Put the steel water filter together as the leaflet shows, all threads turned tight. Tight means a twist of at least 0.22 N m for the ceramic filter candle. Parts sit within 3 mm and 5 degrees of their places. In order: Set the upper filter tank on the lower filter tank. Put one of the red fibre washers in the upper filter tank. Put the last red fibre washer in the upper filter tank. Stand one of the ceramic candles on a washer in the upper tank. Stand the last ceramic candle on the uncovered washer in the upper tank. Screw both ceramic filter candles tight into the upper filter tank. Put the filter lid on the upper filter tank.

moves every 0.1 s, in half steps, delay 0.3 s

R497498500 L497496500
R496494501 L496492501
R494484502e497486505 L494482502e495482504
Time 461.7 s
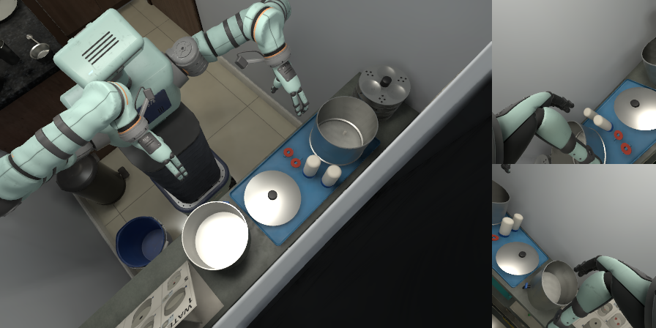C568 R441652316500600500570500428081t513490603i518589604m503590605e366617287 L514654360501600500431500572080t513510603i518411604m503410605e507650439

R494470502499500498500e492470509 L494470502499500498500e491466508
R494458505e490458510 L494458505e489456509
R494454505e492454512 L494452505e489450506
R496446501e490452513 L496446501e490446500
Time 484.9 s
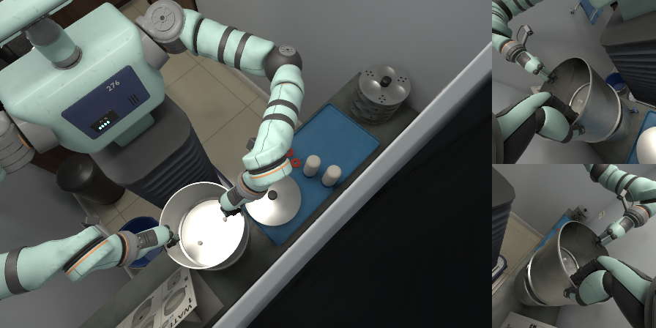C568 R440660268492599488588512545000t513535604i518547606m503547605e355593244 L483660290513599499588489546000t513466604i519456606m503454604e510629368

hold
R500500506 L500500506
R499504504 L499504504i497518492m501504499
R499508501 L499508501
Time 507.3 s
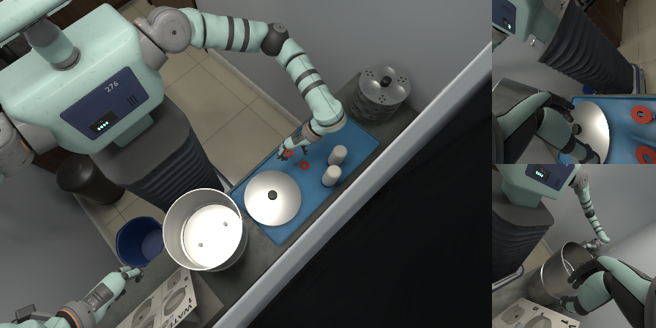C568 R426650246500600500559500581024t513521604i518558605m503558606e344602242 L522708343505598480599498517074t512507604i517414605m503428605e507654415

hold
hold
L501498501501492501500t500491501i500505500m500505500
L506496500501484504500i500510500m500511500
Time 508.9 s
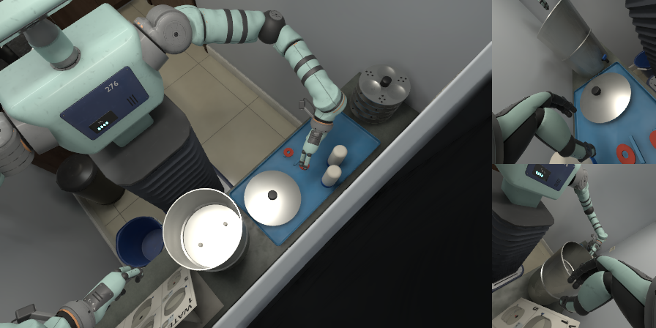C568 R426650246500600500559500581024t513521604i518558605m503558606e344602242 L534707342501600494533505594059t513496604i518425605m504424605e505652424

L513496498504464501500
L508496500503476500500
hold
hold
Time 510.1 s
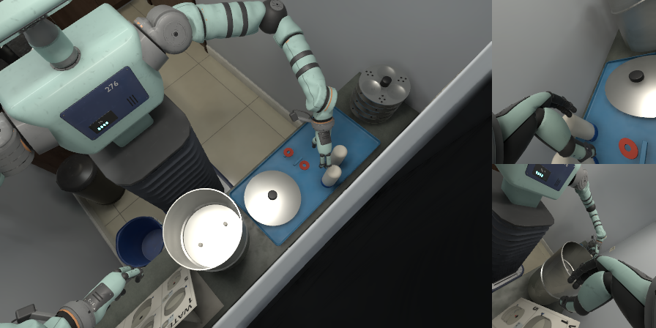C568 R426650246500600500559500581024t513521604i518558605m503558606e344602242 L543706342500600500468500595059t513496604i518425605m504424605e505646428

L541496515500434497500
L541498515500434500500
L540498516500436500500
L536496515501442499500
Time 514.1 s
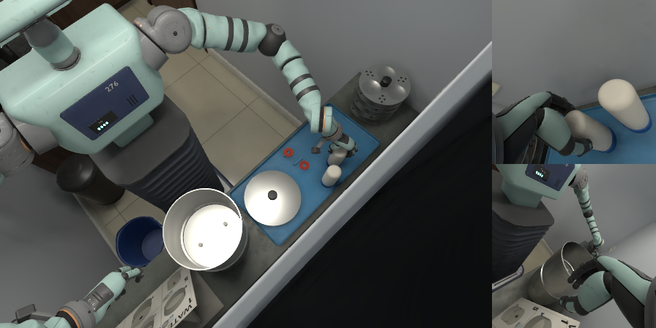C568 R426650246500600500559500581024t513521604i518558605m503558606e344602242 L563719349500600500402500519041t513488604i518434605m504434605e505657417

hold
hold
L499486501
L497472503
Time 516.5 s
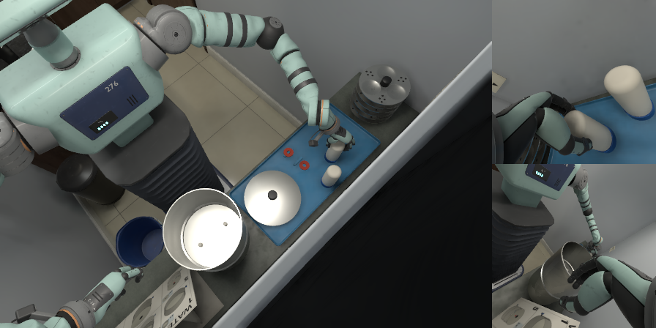C568 R426650246500600500559500581024t513521604i518558605m503558606e344602242 L562719355500600500402500519042t512489605i518435605m503434605e504656423

Lt500505500i500494500m500494500
Lt500507500i500492500m500492500
hold
hold
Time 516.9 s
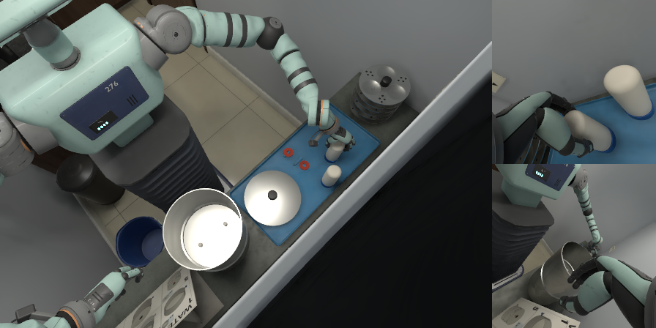C568 R426650246500600500559500581024t513521604i518558605m503558606e344602242 L562719355500600500402500519046t512491605i518432605m503432605e504656423

Lt500501500
L499490501
L499482501
L497470500
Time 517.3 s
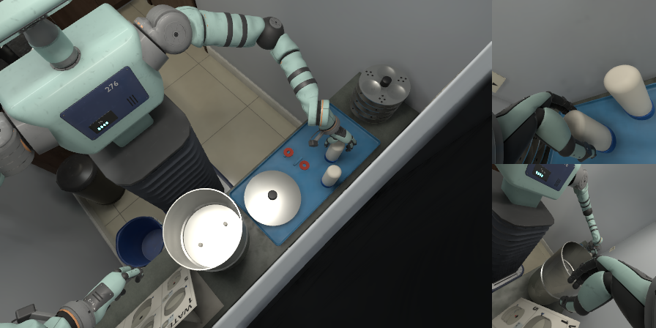C568 R426650246500600500559500581024t513521604i518558605m503558606e344602242 L562719355500600500402500519060t512497605i518425605m503425605e504656423

L497460500
L499456501
L499456501
L497466500
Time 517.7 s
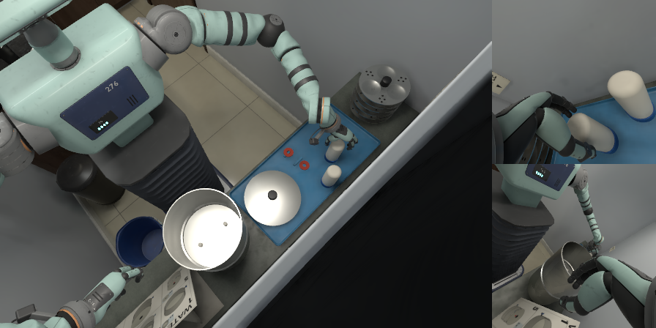C568 R426650246500600500559500581024t513521604i518558605m503558606e344602242 L562715355500600500402500519060t512497605i518425605m503424605e504654424

L497478500
hold
hold
L499496501
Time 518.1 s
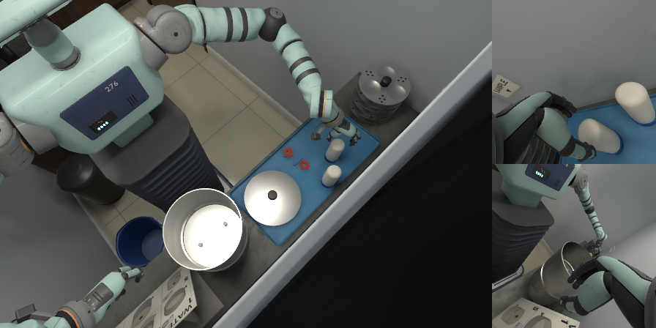C568 R426650246500600500559500581024t513521604i518558605m503558606e344602242 L562707355500600500402500519060t512497605i518425605m503424605e505650425

hold
hold
hold
Li500499500m500501500
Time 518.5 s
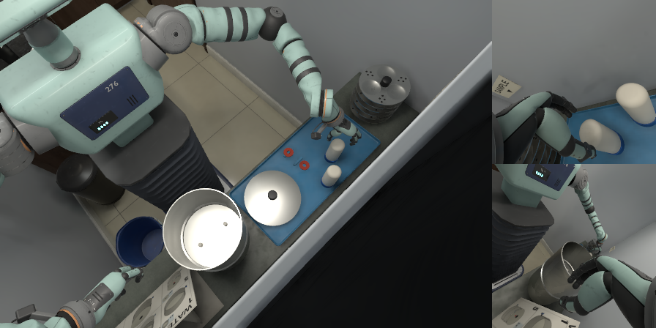C568 R426650246500600500559500581024t513521604i518558605m503558606e344602242 L562707355500600500402500519060t512497605i518425605m503424605e505650425

Lt501503500i499496500m500511497
Lt500508500i497491500m501529485
Lt501511499i496488499m501534469
Lt500510498i496491498m502527465
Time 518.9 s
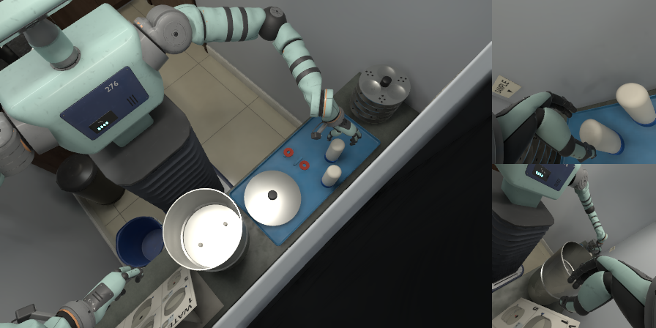C568 R426650246500600500559500581024t513521604i518558605m503558606e344602242 L562707355500600500402500519060t512497605i518424605m503425605e505650425

Lm501513474
Lm501504488
Lt500502500m500502494
Lm500500496
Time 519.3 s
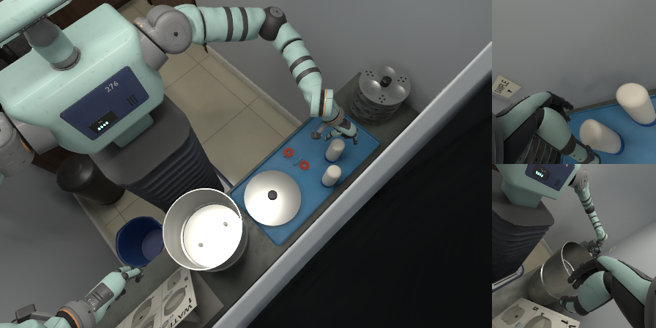C568 R426650246500600500559500581024t513521604i518558605m503558606e344602242 L562707355500600500402500519058t513508604i514412604m505461573e505650425

hold
Lt500496501i500503501
L496498499500506500500t500490500i500511498
L491500497500514500500t500487495i500517489
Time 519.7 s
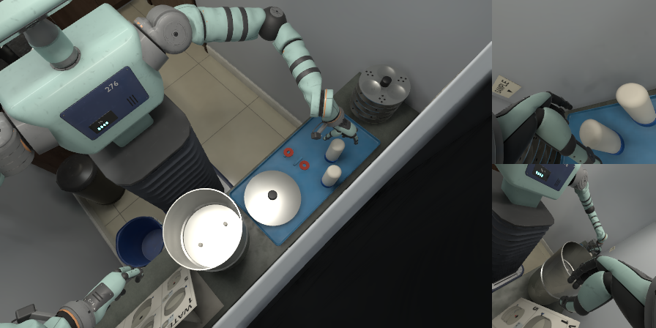C568 R426650246500600500559500581024t513521604i518558605m503558606e344602242 L562707355500600500402500519061t513511603i513411604m505464563e505650425

L486504497499528499500t500486489i500515487e497488514
L479510496499542499500t500488487i500509489
L472514495500556497500t500494492i500503496
L467516493499566496500t500496495
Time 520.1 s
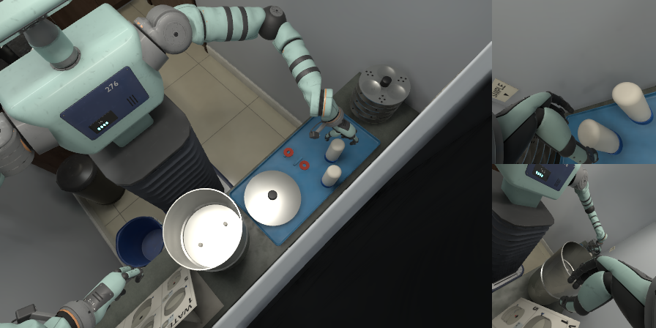C568 R426650246500600500559500581024t513521604i518558605m503558606e344602242 L561707354500600500404500526042t513499602i513427599m505463563e505650426

L466516492497570497500t500498500i501503500m500500499
L466516492499570499500t500501500i500501500m500500499
L466518492500570497500t500499500i500499500m501500500
L466516489499570496500t500500499i500499500m500500501
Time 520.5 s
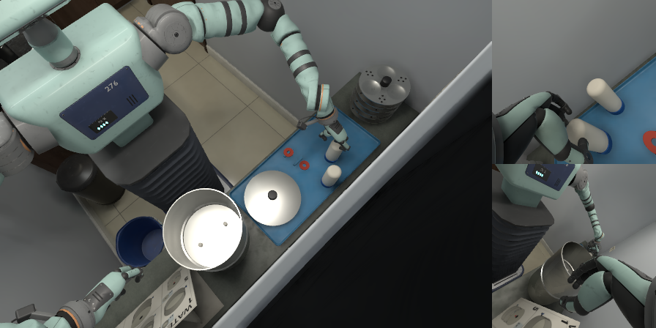C568 R426650246500600500559500581024t513521604i518558605m503558606e344601242 L555711353502600499424502565030t513490591i513432591m505463563e504646431

L466516489500570494500t500499499i500499500
L464518491501572496500
L464518491501572496500
L464516491501572496500
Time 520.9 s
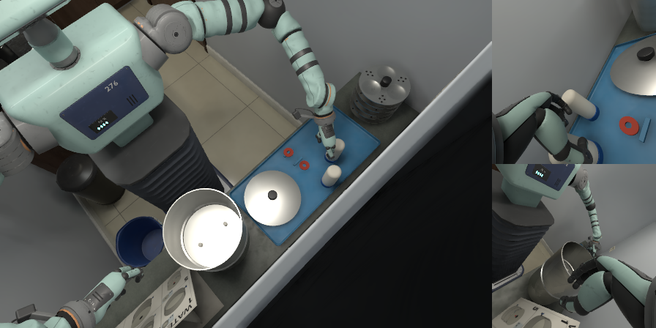C568 R426650246500600500559500581024t513521604i518558605m503558606e344601242 L548715350504600498468504595029t513490591i513432591m505463562e504644431

L467522491503568494500
L472528492503560494500
L476536493503548497500
L482542496501532499500
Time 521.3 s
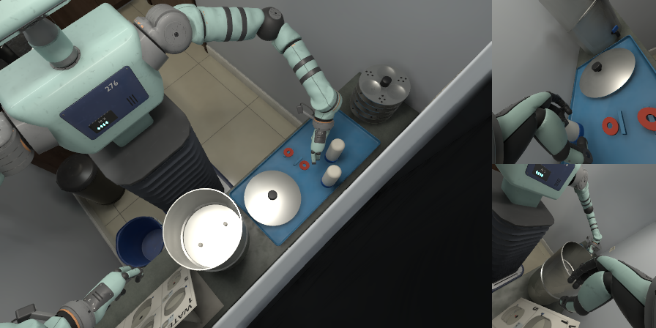C568 R426650246500600500559500581024t513521604i518558605m503558606e344601242 L541720348506600496521503598029t513489591i513432591m505463563e503652427

L489540500501518499500
L494530500
L497516500
hold
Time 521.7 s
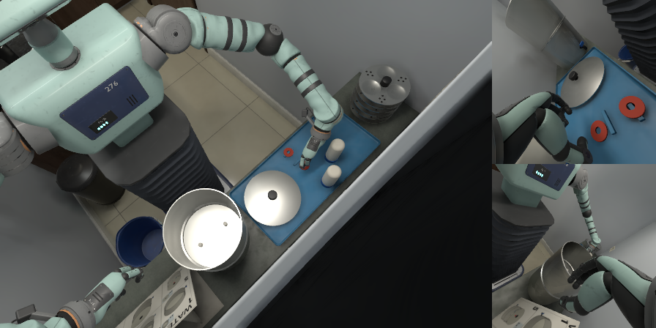C568 R426650246500600500559500581024t513521604i518558605m503558606e344601242 L537729347507600495550501586029t513489591i513432591m505463563e503659419

hold
hold
hold
hold
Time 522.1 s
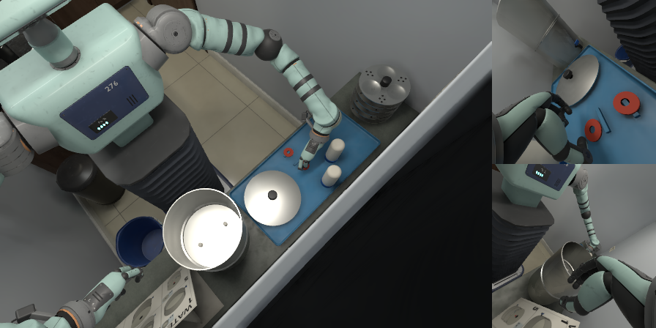C568 R426650246500600500559500581024t513521604i518558605m503558606e344601242 L537733347507600495552500586029t513489591i513432591m505463563e502662417

L499496501
hold
L499496501
hold
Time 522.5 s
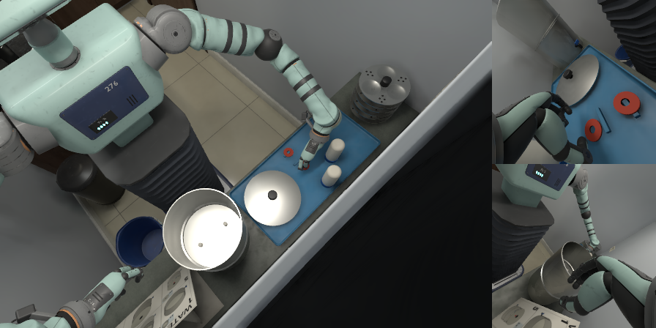C568 R426650246500600500559500581024t513521604i518558605m503558606e344601242 L537733347507600496551500586029t513489591i513432591m505463563e502662417

hold
L499506501
L499516501
L497528500
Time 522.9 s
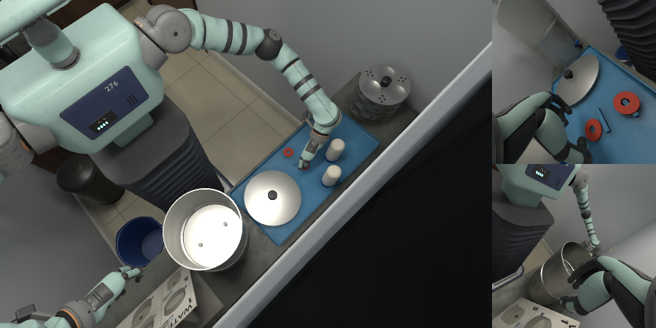C568 R426650246500600500559500581024t513521604i518558605m503558606e344601242 L537732347507600496551500586029t513489591i513432591m505463563e502662417

L496536501
L496536501
L499530501
L499516501
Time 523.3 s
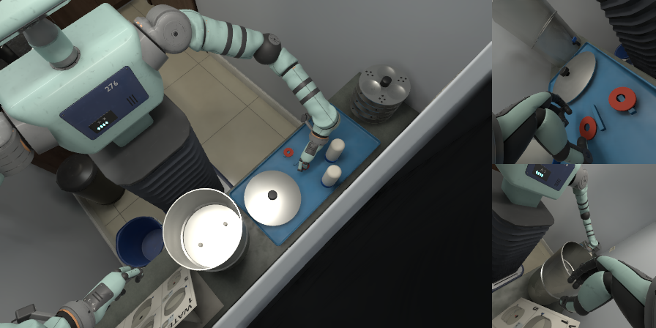C568 R426650246500600500559500581024t513521604i518558605m503558606e344601242 L537738347507600495551500586029t513489591i513432591m505463563e502664415

L497506500
hold
hold
Lt500497500i500503500
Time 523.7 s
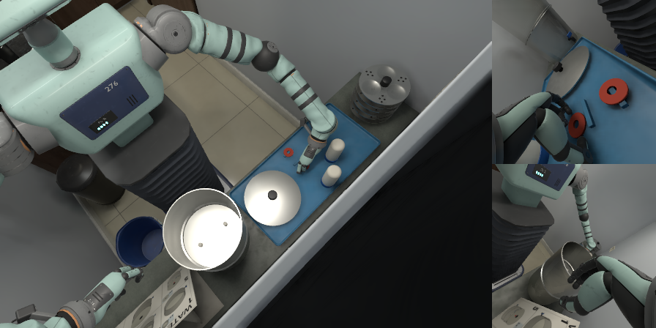C568 R426650246500600500559500581024t513521604i518558605m503558606e344601242 L536744347507600496551500586029t513489591i513432591m505463563e500668412

Lt500494500i500505500
hold
Li501505500
Li501505500
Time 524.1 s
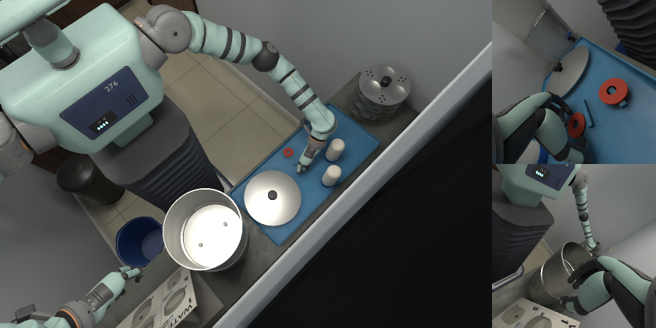C568 R426650246500600500559500581024t513521604i518558605m503558606e344601242 L536744347507600496551500586027t513488591i513433591m505463563e500668412

Li500502500
Lt500501499m500500499
Lt500499499i500502499m500500497
hold
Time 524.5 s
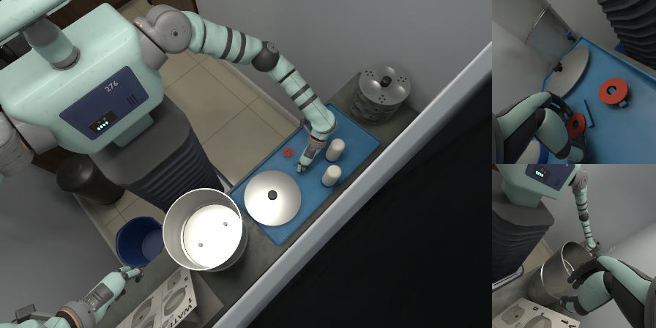C568 R426650246500600500559500581024t513521604i518558605m503558606e344601242 L536744347507600496551500586021t513484591i514438591m505463563e500668412

Lt501496499i501504499m500500497
Lm500500497
L499498501
Lt500496499i500505499m500500497
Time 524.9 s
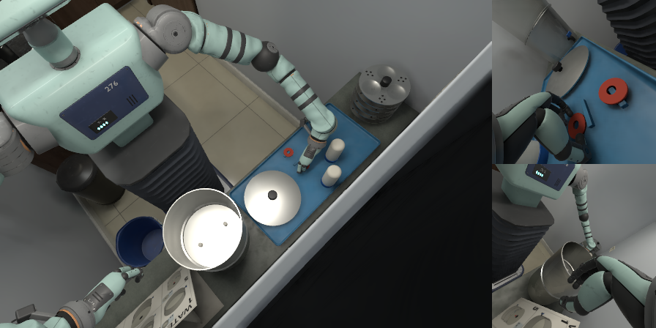C568 R426650246500600500559500581024t513521604i518558605m503558606e344601242 L536744347507600496551500586020t513484590i514439591m505463560e500668412

hold
Lm500500497
L499494501
L499484501
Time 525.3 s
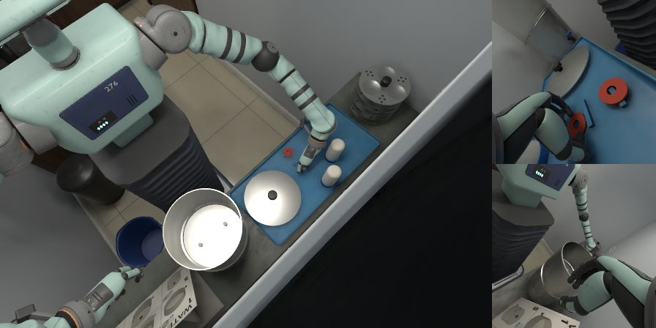C568 R426650246500600500559500581024t513521604i518558605m503558606e344601242 L536744347507600496551500586020t514483590i514439591m505463557e500668412

L497470500t500496500i501506499m500499498
L491450494500504500500
L484432488500508500500i501505499
L471418478501514499500t500497499i501504499e520458519
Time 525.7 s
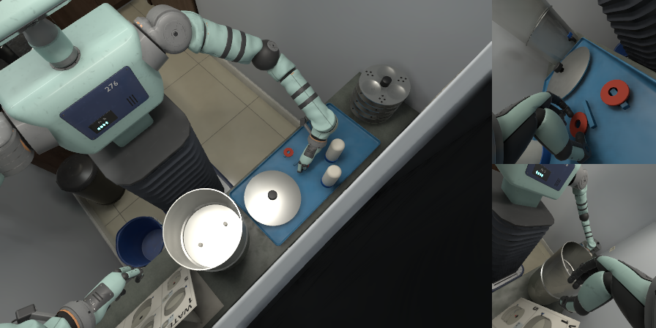C568 R426650246500600500559500581024t513521604i518558605m503558606e344601242 L537742347507600496551500586019t514483590i514440591m505463555e500667412

L460412467500520497500t500496498m500500501e523454511
L451410458500524500500i501505498
L445412453500526500500m501500500
L444414451500528500500m500500499
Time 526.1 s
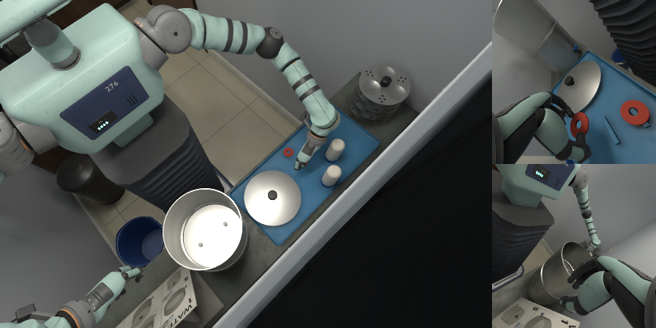C568 R426650246500600500559500581024t513521604i518558605m503558606e344602242 L532727343508600496558499581019t514483591i514440592m505462553e503660417

L443414450500530500500
L443412450501530499500t499496499
L443414453501528499500
L443414453501528499500
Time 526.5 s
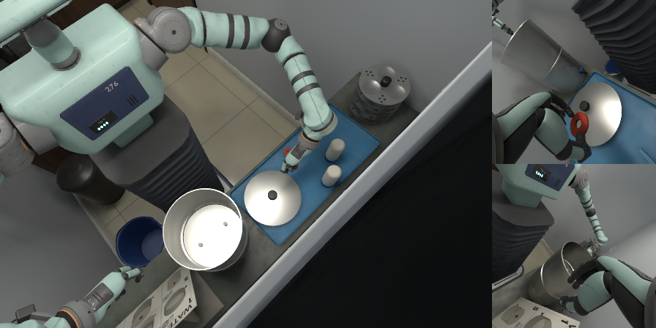C568 R426650246500600500559500581024t513521604i518558605m503558606e344602242 L521708333508599494573498568019t514483591i514440592m505462553e508652416

L443414450500528500500
L443414450500528500500
L443414453501528499500
L443416453501528499500
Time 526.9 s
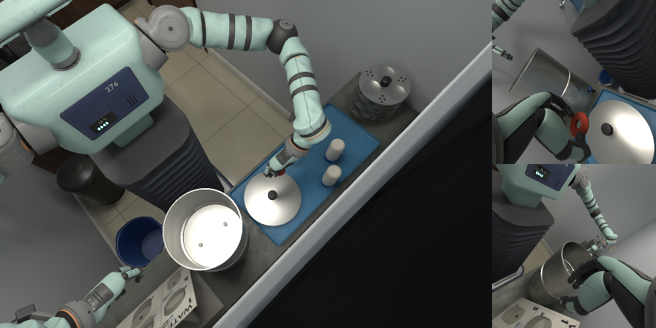C568 R426650246500600500559500581024t513521604i518558605m503558606e344602242 L508690322509599494586495551019t514483591i514440592m505462553e512645407

L444418451501528499500
L440426450501528499500
L435438446501528499500
L428458439500528497500
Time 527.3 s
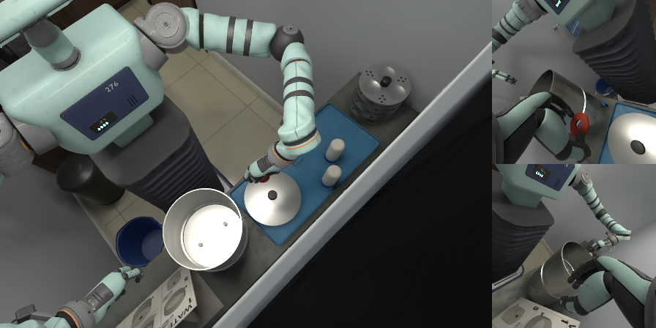C568 R426650246500600500559500581024t513521604i518558605m503558606e344602242 L496672311509599493595494531019t514483591i514440592m505462553e514637393

L424476435500528497500
L418488432500528497500
L417496431500528497500
L415498429500526497500
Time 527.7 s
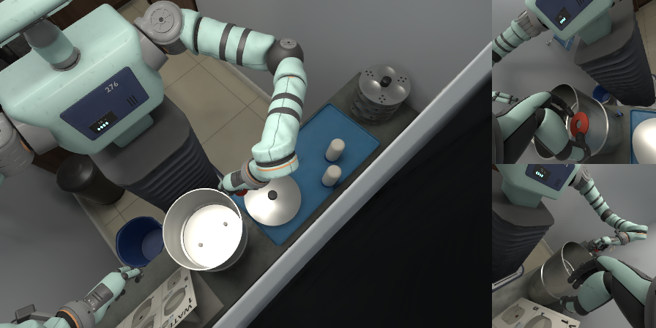C568 R426650246500600500559500581024t513521604i518558605m503558606e344602242 L482661298510599492599491510019t514483591i514440592m505462553e512629374

L417498431500526497500
L428508439500524497500
L440522450499520499500
L457542467499514499500
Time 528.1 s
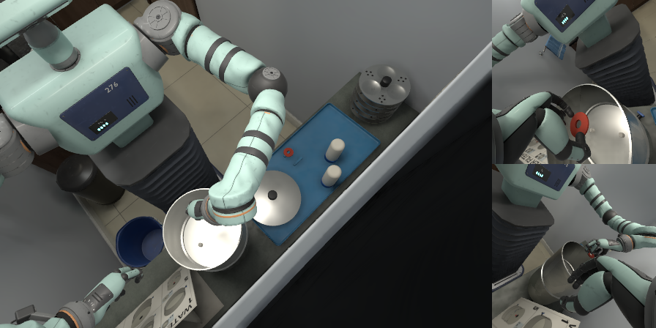C568 R426650246500600500559500581024t513521604i518558605m503558606e344602242 L463660282510599492599489489019t514483591i514440592m505462553e501627352

L476562482499508499500
L490578493
L500584500
L501578504
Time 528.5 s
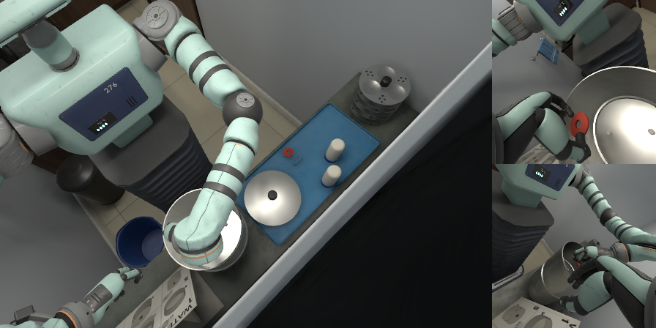C568 R426650246500600500559500581024t513521604i518558605m503558606e344602242 L451667271510599491596488475019t514483591i514440592m505462553e487628337

L500566506
L499546504
L499528504
L500512503
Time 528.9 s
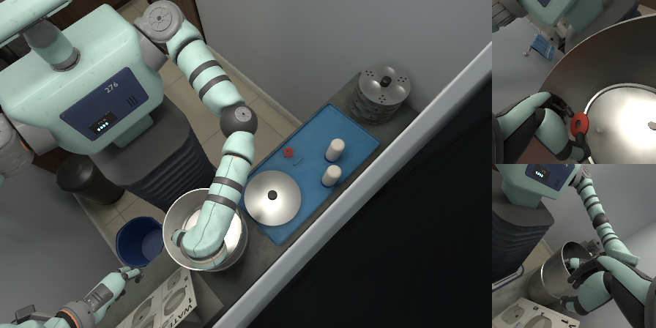C568 R426650246500600500559500581024t513521604i518558605m503558606e344602242 L451687271510599491596488475019t514483591i514440592m505462553e483641337

hold
hold
hold
hold
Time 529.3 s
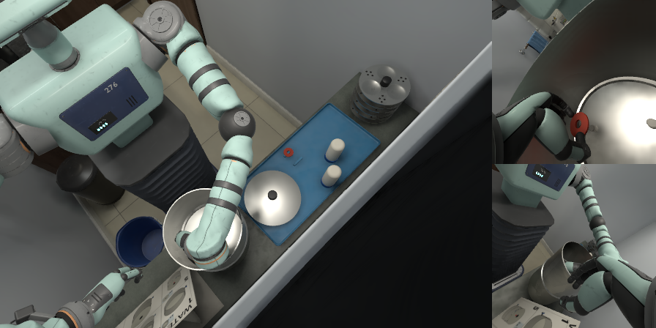C568 R426650246500600500559500581024t513521604i518558605m503558606e344602242 L451691271510599491596488475019t514483591i514440592m505462553e483644337

hold
L500498506
L502498507
hold
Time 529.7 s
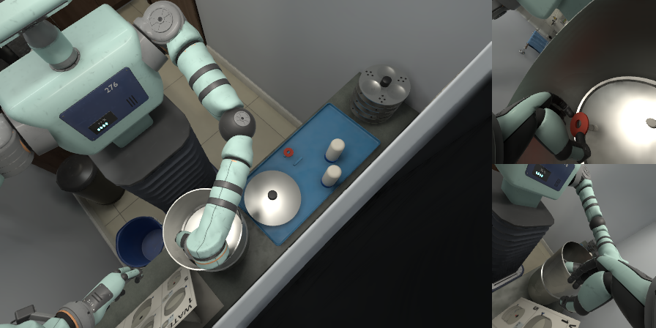C568 R426650246500600500559500581024t513521604i518558605m503558606e344602242 L451691271510599490596488475019t514483591i514440592m505462553e483644337

hold
hold
L499502501
L497510500
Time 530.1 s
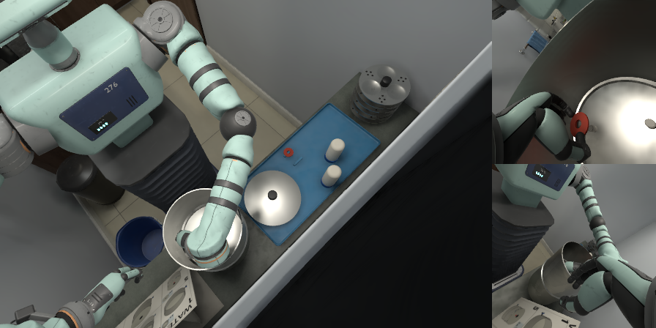C568 R426650246500600500559500581024t513521604i518558605m503558606e344602242 L451691271510599490596488475019t514483591i514440592m505462553e483644337

L497520500
L497530500
L499532501
L499530501
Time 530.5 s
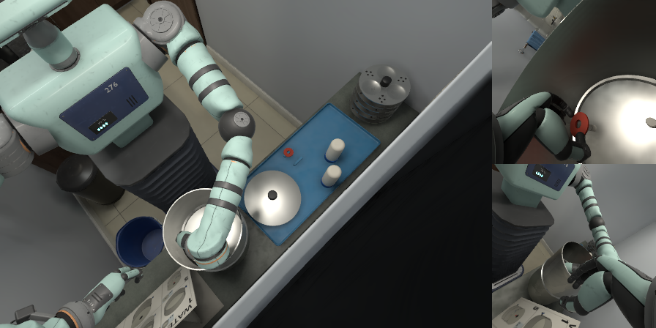C568 R426650246500600500559500581024t513521604i518558605m503558606e344602242 L451693271510599491596488475019t514483591i514440592m505462553e482645337

L500520503
L499512504
L499506504
hold
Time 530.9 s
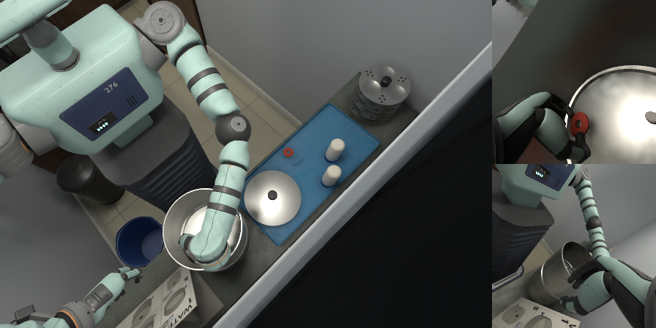C568 R426650246500600500559500581024t513521604i518558605m503558606e344602242 L450700270510599491596488475019t514483591i514440592m505462553e480648337

hold
Lt501496499
hold
hold
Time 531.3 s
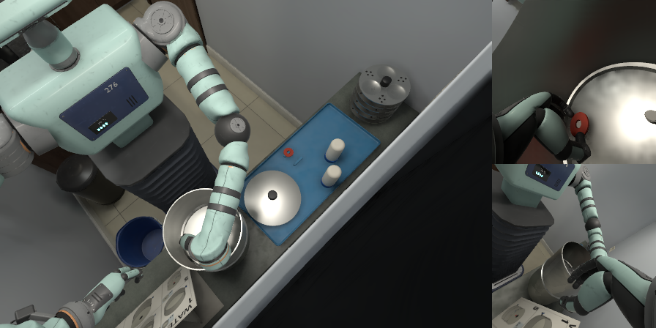C568 R426650246500600500559500581024t513521604i518558605m503558606e344602242 L450702270510599491596488475019t514483591i514440592m505462553e479649337

L500504503
L500510503
hold
hold
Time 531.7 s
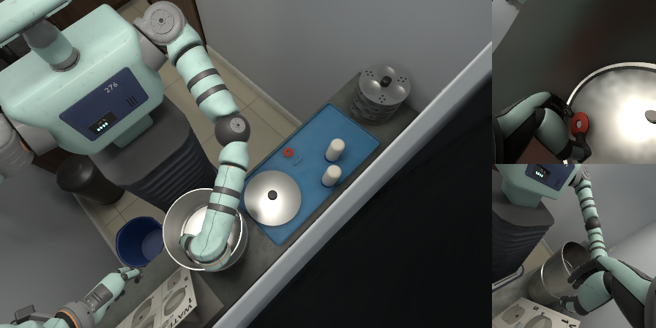C568 R426650246500600500559500581024t513521604i518558605m503558606e344602242 L450702270510599490596488475019t514483591i514440592m505462553e479649337

hold
Lt500498499i500503499
Lt499500500i500501500
Lt500501500i500499500
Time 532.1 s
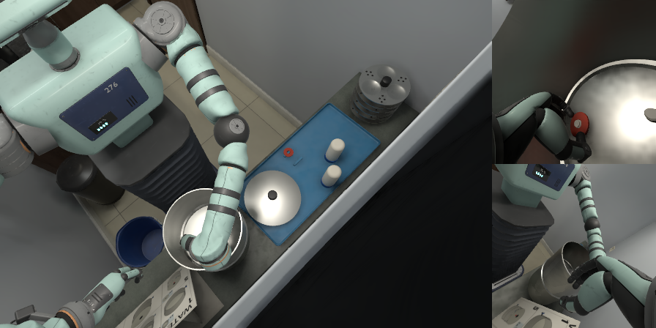C568 R426650246500600500559500581024t513521604i518558605m503558606e344602242 L450704270510599491596488475019t514483591i514440592m505462553e478650337

Lt500502500i500498500
Lt500503500i500497500
Lt498505500i499493500m500501504
Lt499504500m500501506
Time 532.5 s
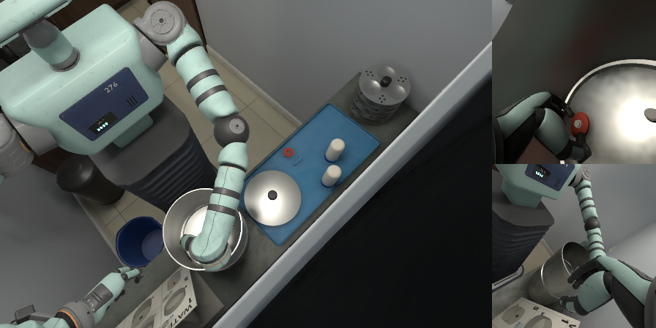C568 R426650246500600500559500581024t513521604i518558605m503558606e344602242 L450704270510599490596488475019t514483591i514440592m505462553e478650337

Lm500501507
Lm500500505
Lm500500504
L501492504
